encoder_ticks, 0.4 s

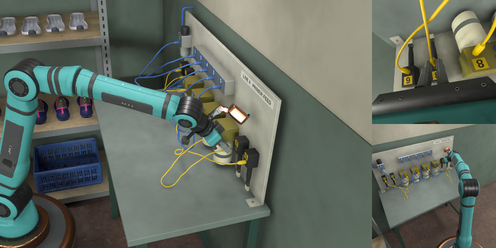R joints 31 14 87 26 45 -40, 840 -384 157, 65 -4 -76, 5 100 0, 12. Camera 278 -1407 983, 31 79 -53, 93 -35 2
2397,2205,3035,2338,2555,1589,12

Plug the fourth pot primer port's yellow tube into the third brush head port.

2392,2223,3014,2340,2552,1594,0
